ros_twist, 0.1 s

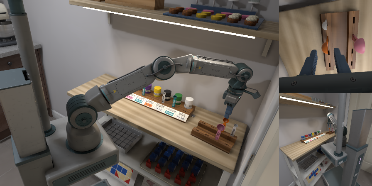R 699 -270 980, 0 -1 -100, -95 -32 0, 34. Base. Camera -134 -684 1544, 50 71 -50, 84 -55 6

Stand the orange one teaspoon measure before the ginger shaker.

twist: {linear: {x: -0.007, y: -0.013, z: -0.071}, angular: {x: 0.00, y: 0.00, z: 0.00}}
gripper: {position: 0.034}
cmd_vel: {linear: {x: 0.000, y: 0.000}, angular: {z: 0.00}}
